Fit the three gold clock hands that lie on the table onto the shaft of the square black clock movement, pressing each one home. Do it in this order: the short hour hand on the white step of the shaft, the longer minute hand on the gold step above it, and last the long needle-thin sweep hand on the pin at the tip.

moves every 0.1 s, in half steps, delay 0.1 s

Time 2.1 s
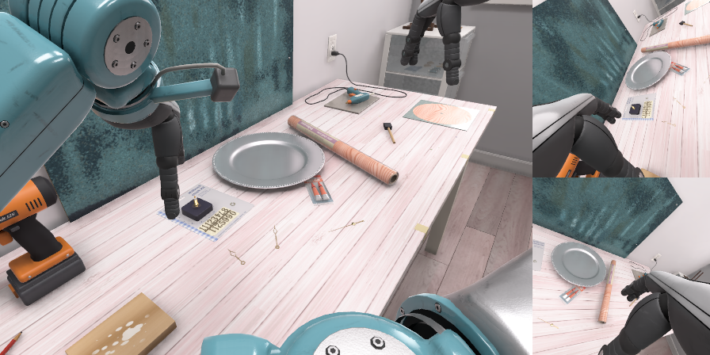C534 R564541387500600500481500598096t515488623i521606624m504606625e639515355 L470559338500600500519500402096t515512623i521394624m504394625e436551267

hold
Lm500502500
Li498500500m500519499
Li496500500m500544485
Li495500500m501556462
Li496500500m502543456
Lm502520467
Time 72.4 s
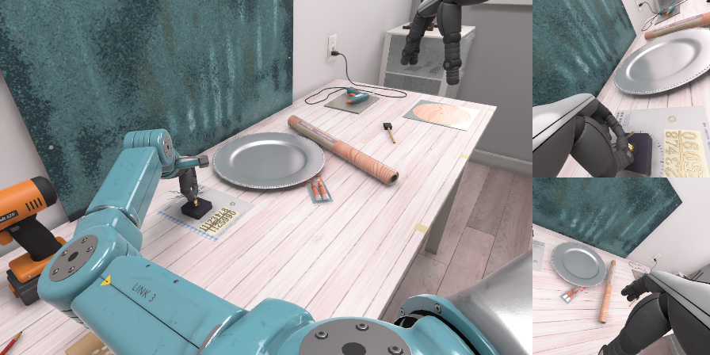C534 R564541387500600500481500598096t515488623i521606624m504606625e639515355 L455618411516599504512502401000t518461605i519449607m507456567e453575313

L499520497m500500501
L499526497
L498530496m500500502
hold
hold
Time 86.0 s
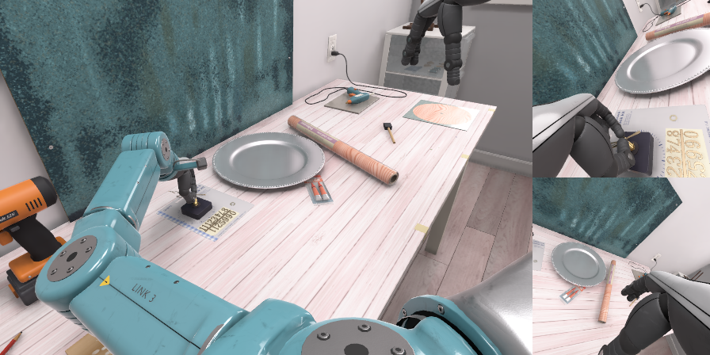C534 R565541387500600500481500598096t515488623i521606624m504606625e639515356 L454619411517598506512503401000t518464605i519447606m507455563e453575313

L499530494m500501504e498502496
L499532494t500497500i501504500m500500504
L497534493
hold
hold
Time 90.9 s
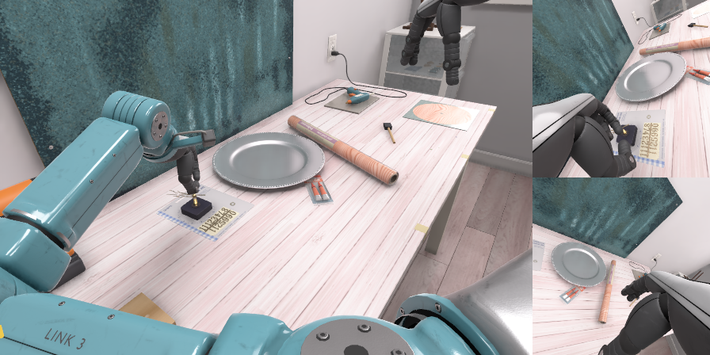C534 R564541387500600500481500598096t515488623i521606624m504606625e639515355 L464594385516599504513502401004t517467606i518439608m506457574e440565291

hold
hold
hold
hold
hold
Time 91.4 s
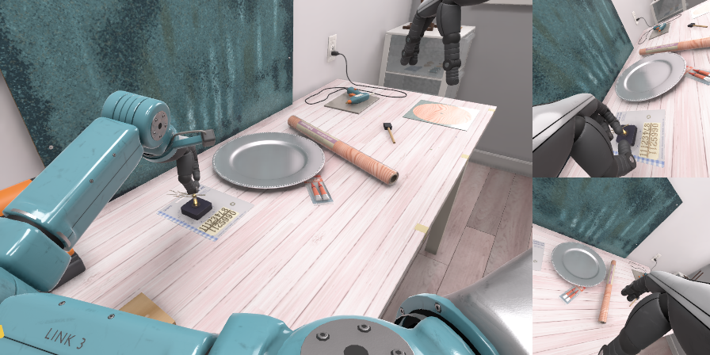C534 R564541387500600500481500598096t515488623i521606624m504606625e639515355 L464594385516599504513502401004t517467606i518439608m506457574e440565291

hold
hold
hold
hold
hold
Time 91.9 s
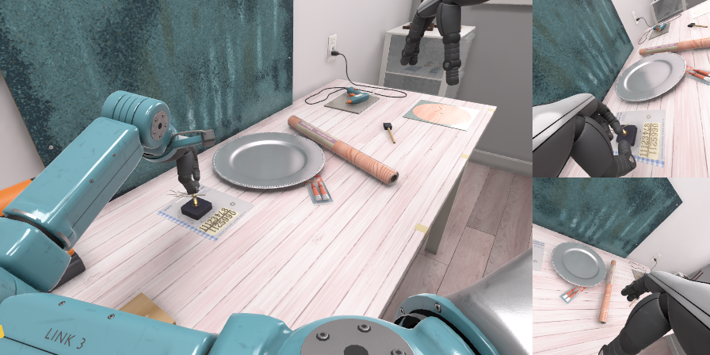C534 R564541387500600500481500598096t515488623i521606624m504606625e639515355 L464594385516599504513502401004t517467606i518439608m506457574e440565291

done
